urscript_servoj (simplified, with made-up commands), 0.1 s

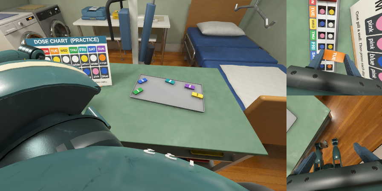R joints 134 45 -104 108 -55 97 -118, 375 -180 346, 0 0 -100, 0 -100 0, 110. L joints 86 132 -102 98 -102 73 86, 67 692 73, -9 19 -98, 89 45 1, 57. Torso joints 370. Base. Head 45 47. Camera 86 56 498, 48 48 -73, 71 -71 0
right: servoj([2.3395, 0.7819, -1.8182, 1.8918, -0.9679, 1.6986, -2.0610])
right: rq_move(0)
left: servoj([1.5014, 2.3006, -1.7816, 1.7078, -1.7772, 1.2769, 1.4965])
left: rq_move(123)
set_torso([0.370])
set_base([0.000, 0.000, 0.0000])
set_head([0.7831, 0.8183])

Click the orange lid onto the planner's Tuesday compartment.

right: servoj([2.3368, 0.7836, -1.8202, 1.8961, -0.9711, 1.6946, -2.0600])
left: servoj([1.5137, 2.3058, -1.7944, 1.5391, -1.7362, 1.2564, 1.3890])
left: rq_move(145)
set_torso([0.372])
